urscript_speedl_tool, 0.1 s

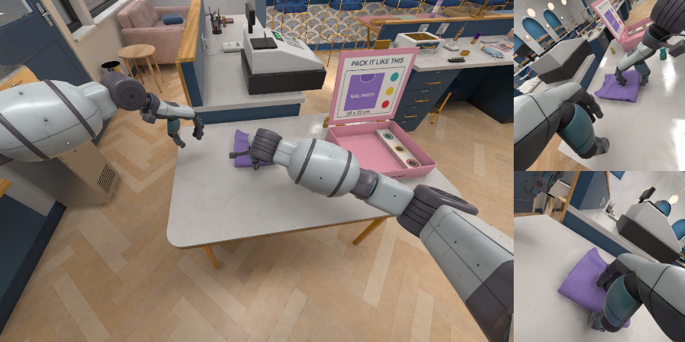R -7 592 564, -1 99 14, -7 -14 99, 60, tips 21 18 153, 30 98 154, 5 98 154. L -246 475 551, 1 100 0, -68 1 -73, 44, tips 21 -26 153, 30 -90 155, 5 -90 155. Base. Head -5 50. Camera 623, 0 77 64, 100 0 0

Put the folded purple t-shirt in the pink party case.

speedl(in_tool([0.000, -0.004, 0.004, 0.00, 0.00, 0.00]), a=5) # right
rq_move(126) # right
set_thumb([0.000, 0.000, 0.000]) # right
set_index([0.000, 0.000, 0.000]) # right
set_middle([0.000, 0.000, 0.000]) # right
speedl(in_tool([0.000, 0.000, 0.000, 0.00, 0.00, 0.00]), a=5) # left
rq_move(159) # left
set_thumb([0.000, 0.000, 0.000]) # left
set_index([0.000, 0.000, 0.000]) # left
set_middle([0.000, 0.000, 0.000]) # left
set_base([0.000, 0.000, 0.00])
set_head([0.00, 0.00])
